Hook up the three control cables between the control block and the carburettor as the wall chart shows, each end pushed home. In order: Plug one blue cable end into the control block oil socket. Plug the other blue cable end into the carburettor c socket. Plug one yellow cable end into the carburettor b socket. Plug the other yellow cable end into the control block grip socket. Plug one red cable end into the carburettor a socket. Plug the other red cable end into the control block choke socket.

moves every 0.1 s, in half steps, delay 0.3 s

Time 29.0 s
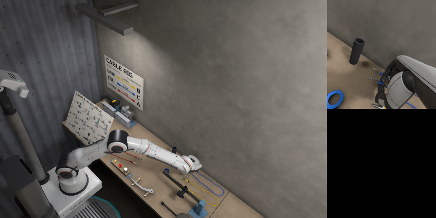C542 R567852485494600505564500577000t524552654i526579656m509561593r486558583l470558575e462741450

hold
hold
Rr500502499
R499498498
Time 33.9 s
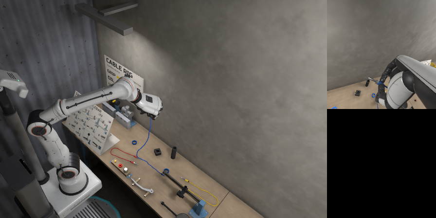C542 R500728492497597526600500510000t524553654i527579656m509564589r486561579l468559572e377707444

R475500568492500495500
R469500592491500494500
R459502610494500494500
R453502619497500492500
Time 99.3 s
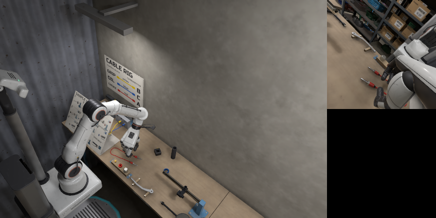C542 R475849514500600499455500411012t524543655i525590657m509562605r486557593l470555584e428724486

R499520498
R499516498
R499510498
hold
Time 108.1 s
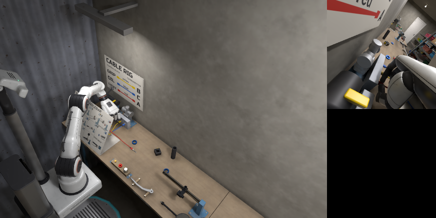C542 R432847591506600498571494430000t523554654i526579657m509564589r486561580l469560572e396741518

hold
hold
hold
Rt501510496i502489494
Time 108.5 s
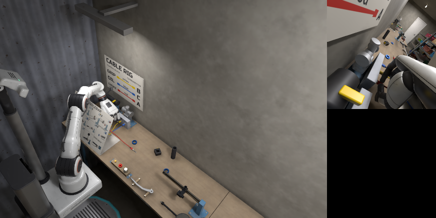C542 R431847590506600499571495430000t526553654i526579657m509564589r486561580l469560572e395740517

Rt499500500i500499500
Rt500499500i500501500
Rt500498500i500502500
Rt500498500i500503500
Rt500497500i500503500
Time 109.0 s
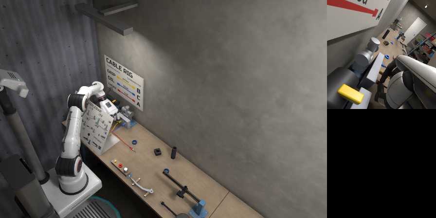C542 R431847590506600498571495430000t527553655i526579657m509564589r486561580l469560572e395740517

Rt499496500i499506500m500499506r500497504l501498504
Ri499504500m500499508r500498504l500498504
Rt498498500m500500508r500497509l501497508
Rm499500508r500500506l500499505
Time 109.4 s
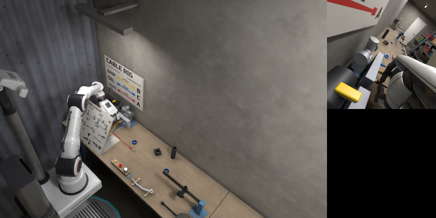C542 R430847589506600498571494430002t526550655i526582657m509564589r486561580l469560572e395740517

Rm499499507r500499504l500500504
Rr500500503l501500502
Rm500500503r500500503l501500502
Rm500500502r500500503l501500502
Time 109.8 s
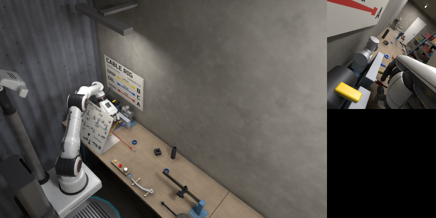C542 R430847589506600498571494430006t525547655i525586657m509563599r486558588l469556580e395740517

Rr500500502l500500502
Rt500501499i500498499r500499502l501499502
Rt501505498i501495498m500500498r500499499l501499500
Rt500502499i500498499m500500501r500499501l501499501
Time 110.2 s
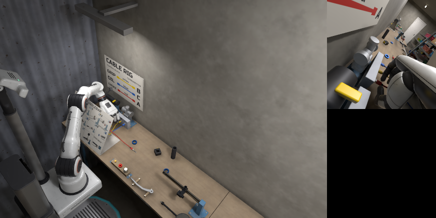C542 R430847589506600498571494430006t524547655i525587657m509561605r486558592l469556583e395740517

Rt501505498i501495498m500500498r500500498l500500498
Rt499499501i499500501m500501502r500500501l500500501
Rt500501500i500498500m500501500r500501500l500501500
R500496496500498500500t499498502i499502502m500500502r500500502l500500502
R497496492500494500500t500499501i500501501m500500501
R495494492500492500500
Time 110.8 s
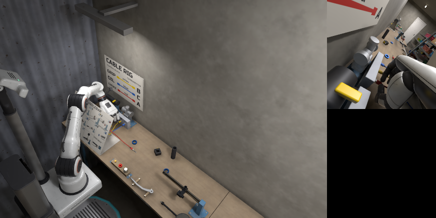C542 R430847589506600498571494430000t525551653i526583656m509562604r486557593l470555584e395740517

hold
R501498497
hold
hold
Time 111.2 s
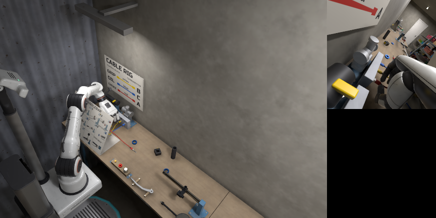C542 R429847589506600498573494432002t524550655i526584657m509562605r486557594l469555585e394738516

Rt500505500i500494500
hold
Rt500505500i501494499
Rt500499500i501494499
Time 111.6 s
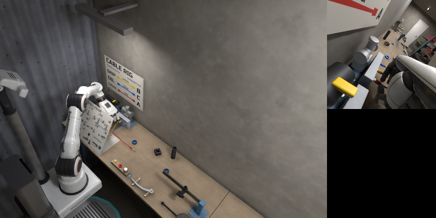C542 R430847589506600498574494433002t524550655i526584657m509562605r486557594l469555585e394738516

Rt501502498i501495497r500500499l501500499
Rt501510494i502489493m500500496r500500496l501501496
Rt502519490i503484489
Rt503520489i504483489m500500495r500500496l501501496
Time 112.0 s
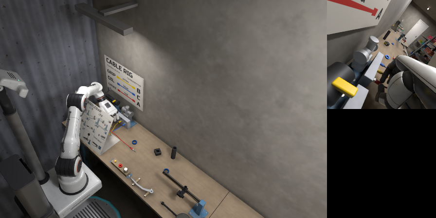C542 R430847588506600498574494433000t524554655i526579657m509561605r486557594l469555585e394738516

R504496502t503521489i502481489m500500495r500500496l501501496
R508494509t503520489r500500496
R512494511i504481489m500500496r500501496l500501497
R515494516t504520488i504480488m500500496r500501496l500501497
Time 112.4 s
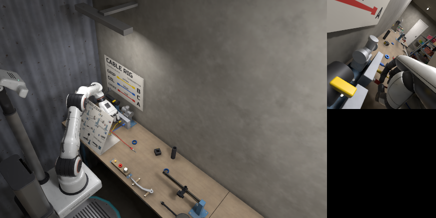C542 R429847588506600498574494432000t524554655i529577656m509562601r486557590l470556581e394738516

R516494518
R518494520m500500496r499501496l500501497
R519494521
R522494524m500501497r499501497l500501497
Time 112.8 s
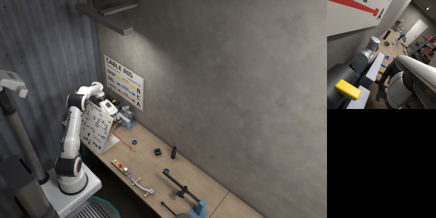C542 R431847589506600497573494432000t523555655i526577656m509562595r486558585l470558576e395740517

R524494525
Rm500502498r500502499
R513496516
R503496505
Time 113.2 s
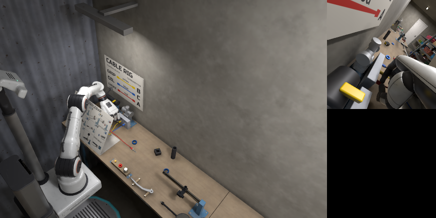C542 R431847590506600497573494432000t521555655i526578657m509562590r486559580l469559573e396741518

R498496497
R491496489
R490496488
hold
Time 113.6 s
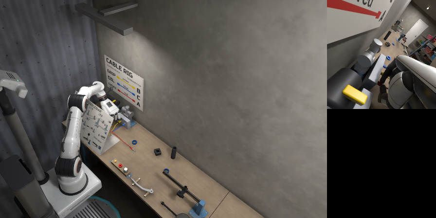C542 R432847591506600498573494432000t518555655i526578657m509564589r486560580l469559572e396741518

Rt505521488i504481489r499501499
hold
Rt503521488i504480488
Rt503519489i504483489m500500501r500500501l500500501
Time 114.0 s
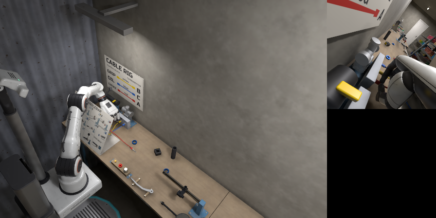C542 R431847590506600498574494433000t524555655i526576656m509564589r486560580l469559572e395739517

R498496497t502508494i502493494m500500503r501497504l501500504
Rt500496499i499506499m500498509r500498508l501497509
Rt500492500i499510500m500498514r500498512l501497510
Rt499491500i498511501r500499509
Rt500494500i499506501m499500507r500499506l501499504
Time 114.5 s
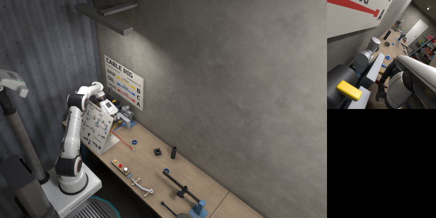C542 R431847589506600498574494432000t524555655i526576657m509564590r486560581l469559573e395739517

Rt500499500i500501500
Rr500500501
hold
hold
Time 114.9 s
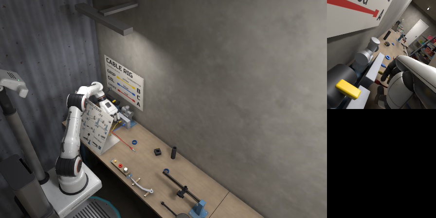C542 R430846589506600498574494433007t524547655i525587656m509562604r486557593l470556584e395739516

hold
R498482494t500496500i499503500
R495466492501502502500
R495458489506514501500
R499460484507528500500
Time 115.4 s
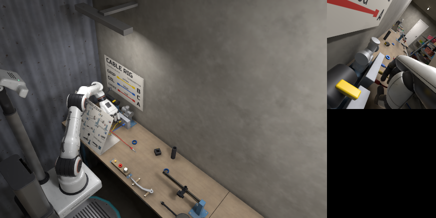C542 R430846589506600498574494433006t524547655i525587657m509561605r486557594l470556584e395739516

R511464474508540502500
R525470462508550502500
R538478452508556502500
R544486443507556503500
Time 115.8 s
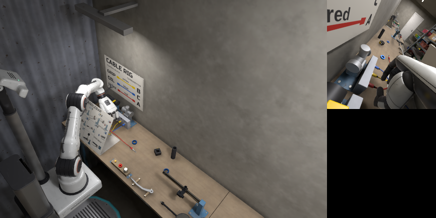C542 R430838587505600502563498423011t524543655i525590657m508562605r486557594l470556584e395735513

R551492436505556504500
R555496434502558503500
R554502432500556504500
R552508426499556506500
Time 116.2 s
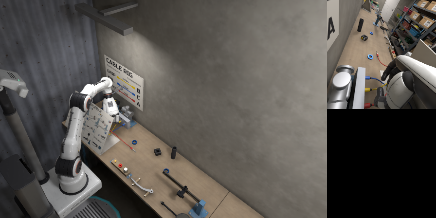C542 R438834577506600506527504404011t524543655i525590657m508562605r486557594l470556584e402732509

R551512421498558504500
R545514423498556504500
R544516424498556504500
R542518425498556504500
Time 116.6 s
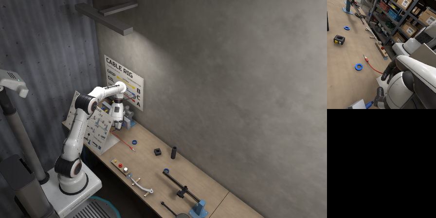C542 R450835562505600505484506401011t524543655i525590657m508562605r486557594l470556584e412729504

R539524432498554504500
R535526437496554505500
R529528450496550505500
R522526464497542502500
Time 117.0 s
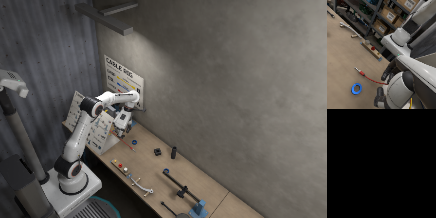C542 R459840546504600502444504417011t524543655i525590657m508562605r486557594l470556584e421728497

R514522477498532501500
R507514488500520500500
R502506496500510500500
R501500497
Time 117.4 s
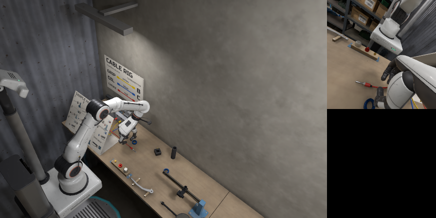C542 R465846536501600498419500442011t524543655i525590657m508562605r486557594l470556584e430729493

hold
hold
R508508490504496502500
R519518481508494505500
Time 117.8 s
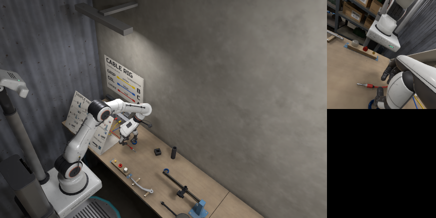C542 R465847535501600498415500448011t524543655i525590657m509562605r486557594l470556584e432730492

R522526476512494507500
R517528482513494508500
R510528489508494505500
R503526493504496502500
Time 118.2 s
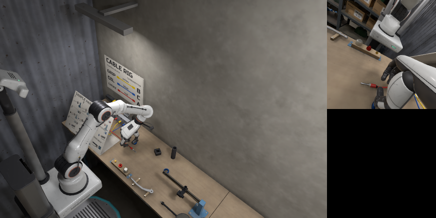C542 R468850533498600502416500445011t524543655i525590657m508562605r486557594l470556584e433730492

R501520497
R501516497
R499510498502500499500
hold
